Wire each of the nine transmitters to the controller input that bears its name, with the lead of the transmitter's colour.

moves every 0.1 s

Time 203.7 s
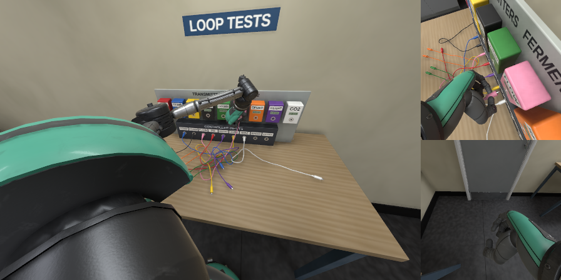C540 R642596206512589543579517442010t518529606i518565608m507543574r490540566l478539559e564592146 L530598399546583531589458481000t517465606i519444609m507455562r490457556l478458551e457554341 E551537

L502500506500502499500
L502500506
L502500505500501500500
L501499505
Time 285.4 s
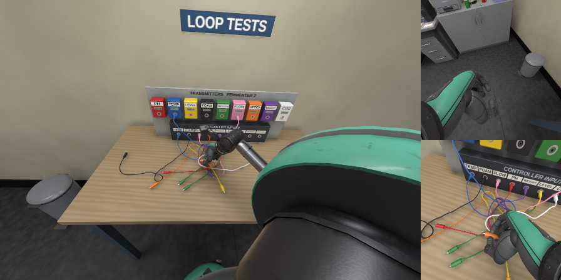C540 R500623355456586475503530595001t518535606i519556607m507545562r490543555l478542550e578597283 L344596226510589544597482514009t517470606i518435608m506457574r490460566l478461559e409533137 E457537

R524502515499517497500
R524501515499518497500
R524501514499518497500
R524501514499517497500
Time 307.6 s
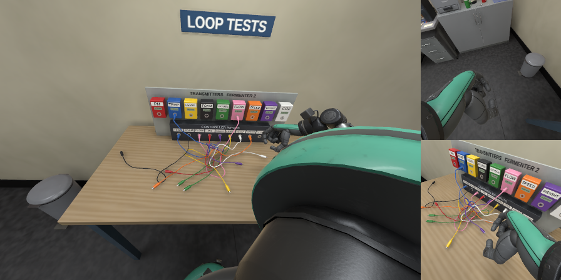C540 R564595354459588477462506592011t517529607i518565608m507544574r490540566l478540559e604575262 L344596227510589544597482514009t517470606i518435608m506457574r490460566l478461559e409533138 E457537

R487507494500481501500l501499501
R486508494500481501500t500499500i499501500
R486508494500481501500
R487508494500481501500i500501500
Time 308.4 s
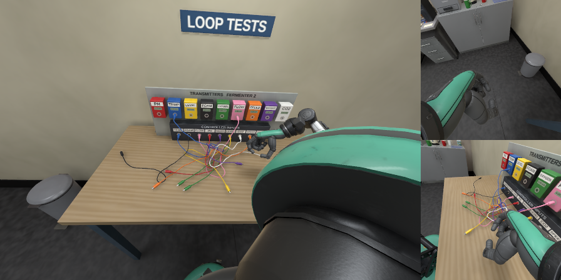C540 R553602347475587458418504557012t517528606i518566608m507544574r490540566l479539559e603574275 L344596226510589544597482514009t517470606i518435608m506457574r490460566l478461559e409533138 E457537

R486511493500481501500e500495517
R485511493500481501500
R485511492499481501500
R485511493499481501500
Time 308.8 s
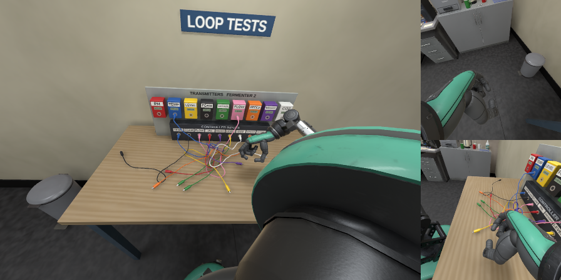C540 R547607344486586452405503532012t517528606i518566608m507544574r490540566l479539559e603572283 L344596226510589544597482514009t517470606i518435608m506457574r490460566l478461559e409533138 E457537

R485513493500481501500
R485513492500481501500
R485514492499481501500
R484514492499481501500
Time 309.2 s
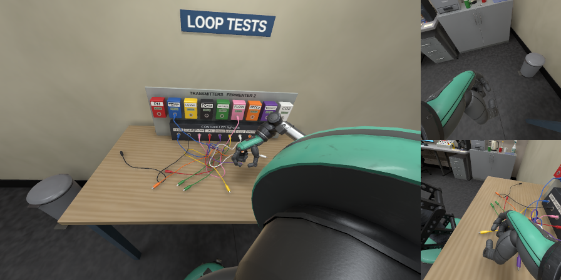C540 R542612341498586449400502508012t517528606i518566608m507544574r490540566l479539559e601571291 L344596226510589544597482514009t517470606i518435608m506457574r490460566l478461559e409533138 E457537

R484515492500481501500
R484517492500481501500
R483519491499481501500
R483521491499482501500
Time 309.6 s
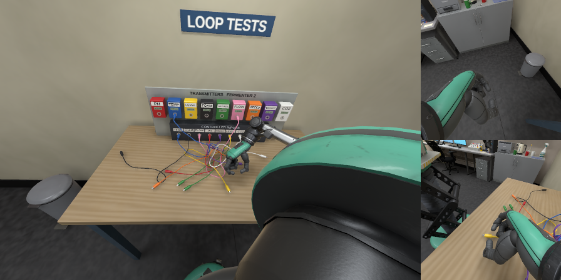C540 R535620337513585449403501476012t517528606i518566608m507544574r490540566l479539559e597568301 L344596226510589544597482514009t517470606i518435608m506457574r490460566l478461559e409533138 E457537

R485524492500486501500e487498519
R486528492500491500500
R490527494500496500500
R494523496
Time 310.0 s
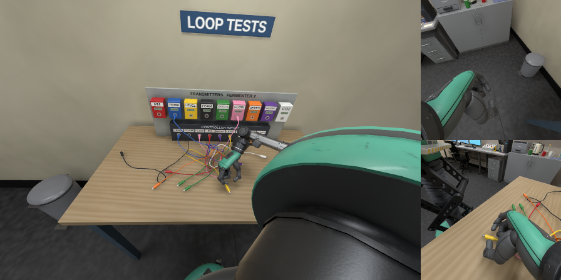C540 R530630334519585451406500465012t517528606i518566608m507544574r490540566l479539559e591570306 L344597227510589544597482514009t517470606i518435608m506457574r490460566l478461559e409533138 E457537

R497514499
hold
hold
hold
R498502497500499500500t500501499i500499499
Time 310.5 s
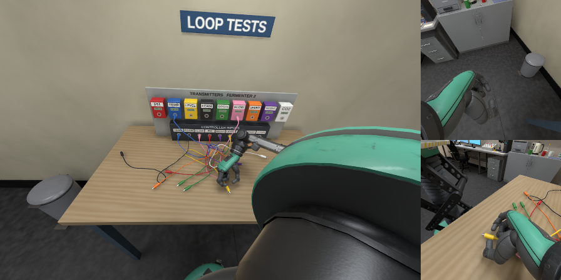C540 R529634334518585451406500465012t517528606i518566608m507544574r490540566l479539559e590572306 L344597227510589544597482514009t517470606i518435608m506457574r490460566l478461559e409533138 E457537

R496506495501497500500t500504499i500496499m500500499r500500499l500500499
R495509495501497500500t500501500i500498500m499500500r500500499l500499500
R497511497500498500500t501503499i501497499m500500499r500500498l500500499
R499512498t500499500i500501500m500500501r500500501l500500501
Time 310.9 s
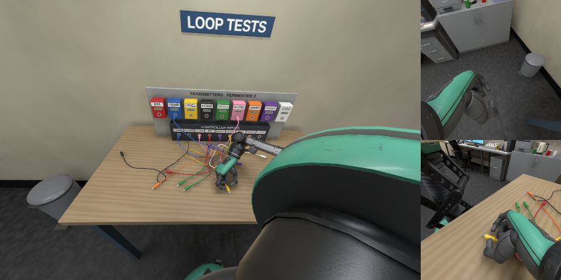C540 R528638332520585452408501462008t517530606i518564607m506544573r490540565l479539559e589574306 L344597227510589544597482514009t517470606i518435608m506457574r490460566l478461559e409533138 E457537

R500511499r500500501
R500508500t500498501
R500505500
hold
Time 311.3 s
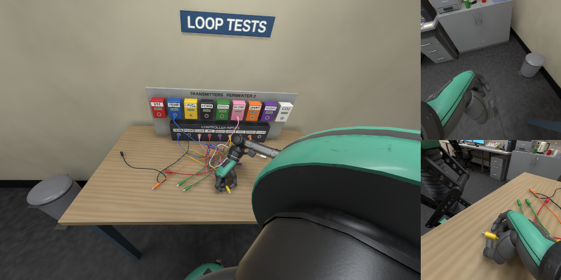C540 R528641332520585452408500462010t518529606i518565607m506543574r490540566l479539560e587576306 L344597227510589544597482514009t517470606i518435608m506457574r490460566l478461559e409533138 E457537

R500501500
Rt500502500i500498500
Rt500505500i500496500
hold
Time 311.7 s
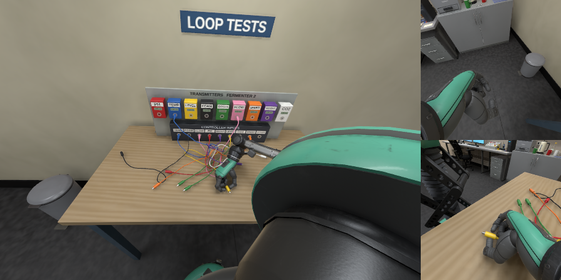C540 R527641332520585452408500462006t518532606i518562607m506543574r490540566l479539560e587576306 L344597227510589544597482514009t517470606i518435608m506457574r490460566l478461559e409533138 E457537

Ri500496500
Ri500496500
Rt499498500i500496500
Rt499496500i500498500
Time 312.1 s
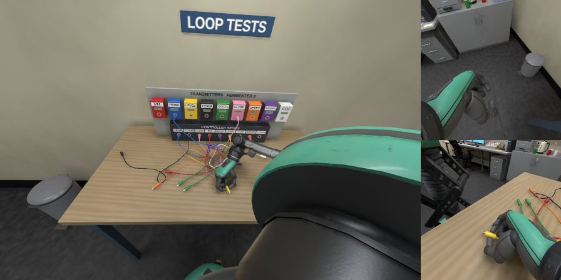C540 R527641332520585452408500462003t518533606i518558608m506543574r490540566l479539560e587576306 L344597227510589544597482514009t517470606i518435608m506457574r490460566l478461559e409533138 E457537

Rt500505497i501495497m500500499r500500499l500500499
Rt501513494i502489494m500500497r500500497l501500497
Rt502518491i503485491m500500497
Rt501513494i502489494m500500497r500500497l501501497
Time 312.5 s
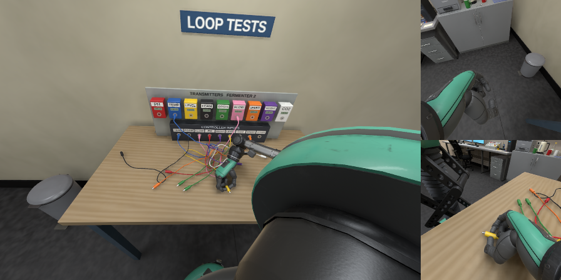C540 R528642332520585452408500462000t518535605i519557607m506544572r490540564l479539557e587576306 L344597227510589544597482514009t517470606i518435608m506457574r490460566l478461559e409533138 E457537

Rt501511495i502490495m500500497r500500497l501500497
Rt501510496i502491496m500500497r500500497l500500498
Rt501512494i502489494m500500497r500500497l500500498
Rt501514493i502487492m500500497r500500497l500500498
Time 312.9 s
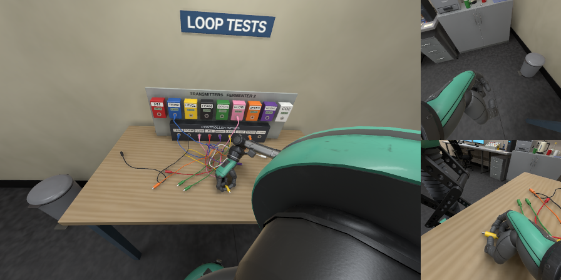C540 R528641332520585452408500462000t517535606i518557607m507544567r490540560l479539554e587576306 L344597227510589544597482514009t517470606i518435608m506457574r490460566l478461559e409533138 E457537

R499499500t502516491i503484490m500500497l500501498
R496490501500501500500t502517490m500500497r500501498l500501498
R492478502500503499500t502513493i502487492m500500497r500501498
R488467502499506496500t501509496i501491495l500501498
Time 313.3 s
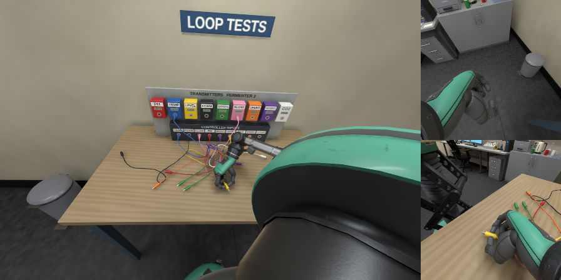C540 R526637333520585452407501463000t517536606i518557608m507544564r490540557l479540552e588575306 L344597227510589544597482514009t517470606i518435608m506457574r490460566l478461559e409533138 E457537

R486462502498509492500t501507496i501492496m500501498r499501499
R486466501498511490500l500501499
R488474501498512488500t501509496i502491496r500502499
R490481501498512488500t501508496i501492496m500501500
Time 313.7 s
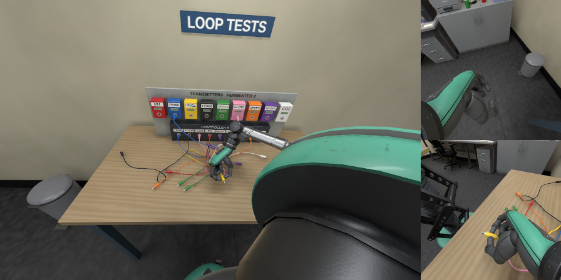C540 R520622333524580446403515479001t517535606i519557608m507545562r490542556l478542551e589569309 L344597227510589544597482514009t517470606i518435608m506457574r490460566l478461559e409533138 E457537

R491485501498513488500
R492488501498514488500
R492490502498514489500r499501500
R492492503499514489500e500490507
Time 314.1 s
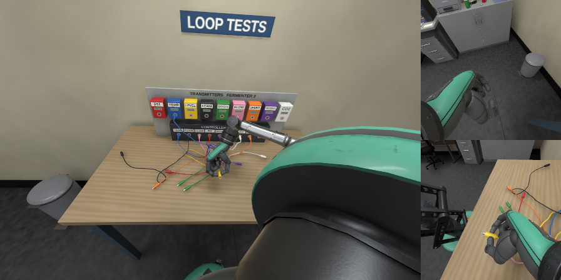C540 R516617334526575439405531498001t517535606i518557608m507545562r490543556l478542551e589566312 L344597227510589544597482514009t517470606i518435608m506457574r490460566l478461559e409533138 E457537

R492493503499514489500
R492494504499515489500
R492495504500516490500
R492496504500516490500
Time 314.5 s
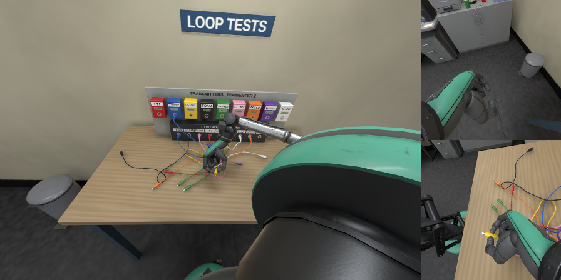C540 R513615335523570433413546518001t517535606i518557608m507545562r490543556l478542551e589562314 L344596226510589544597482514009t517470606i518435608m506457574r490460566l478461559e409533137 E457537

R492496505500516491500
R491496506500516491500
R491497506500516491500
R491498507500516492500
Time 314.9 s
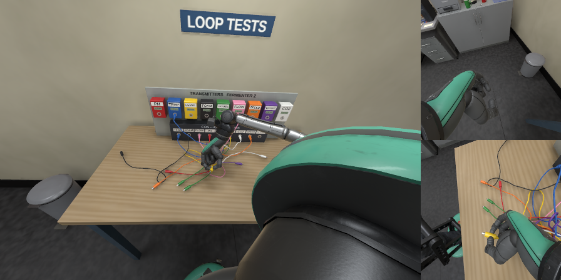C540 R509613337516567428426557536001t517535606i518557608m507545562r490543556l478542551e588561316 L344596226510589544597482514009t517470606i518435608m506457574r490460566l478461559e409533137 E457537

R490497507500517492500
R490497507500517492500
R491498508500517493500
R491498508500517494500
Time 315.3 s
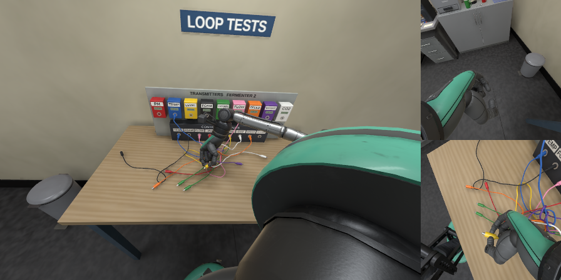C540 R504612341505566425444564552001t517535606i518557608m507545562r490543556l478542551e587561317 L344596226510589544597482514009t517470606i518435608m506457574r490460566l478461559e409533138 E457537

R490498508500518494500
R490498509500518493500
R490497509500518494500
R491498509500518495500
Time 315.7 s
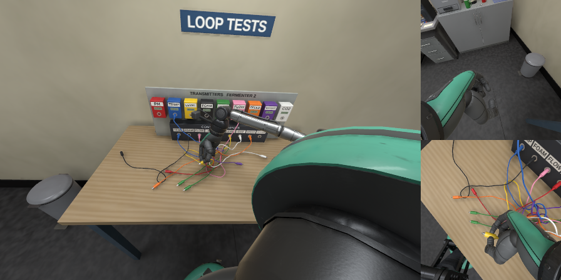C540 R500611344491566425465568564001t517535606i518557608m507545562r490543556l478542551e585561318 L344596226510589544597482514009t517470606i518435608m506457574r490460566l478461559e409533138 E457537

R491498510501518495500
R490497510501518495500
R490497510500518495500
R490497511500518496500
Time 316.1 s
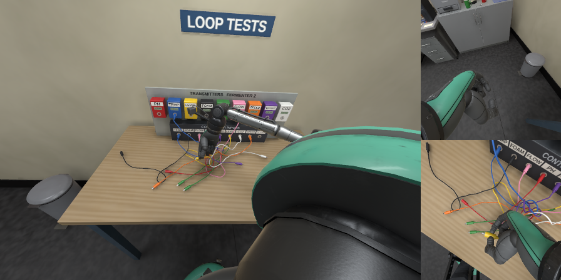C540 R495611349477567430488570571001t517535606i518557608m507545562r490543556l478542551e583563319 L344596227510589544597482514009t517470606i518435608m506457574r490460566l478461559e409533138 E457537

R490497511500518496500
R491497511501518497500
R491497511501518497500
R491496511500519497500
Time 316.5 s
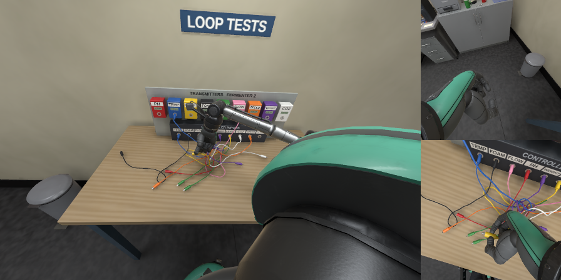C540 R490610354462569438510569571001t517535606i518557608m507545562r490543556l478542551e580565320 L344596226510589544597482514009t517470606i518435608m506457574r490460566l478461559e409533138 E457537

R491496512500519497500
R491496512501518498500
R491495512501518498500
R492495512501519498500
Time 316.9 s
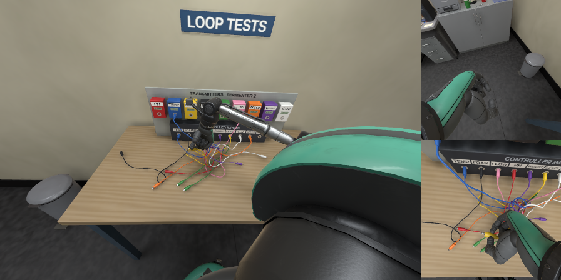C540 R487608359451571449529568567001t517535606i518557608m507545562r490543556l478542551e576567322 L344596226510589544597482514009t517470606i518435608m506457574r490460566l478461559e409533137 E457537

R492495512501519499500
R492495512501518499500
R493494512501518499500
R493493513501519500500
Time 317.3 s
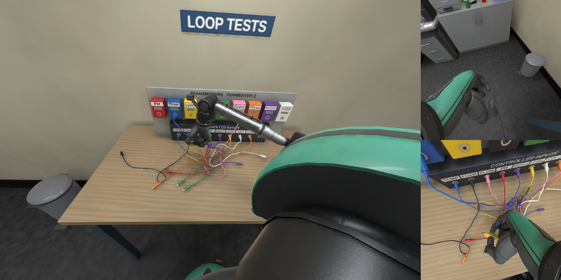C540 R483606364441572465547567558001t517535606i518557608m507545562r490543556l478542551e572569323 L344596226510589544597482514009t517470606i518435608m506457574r490460566l478461559e409533138 E457537

R493494513501519500500
R493494512501519500500
R493493512501518500500
R494492512501518501500
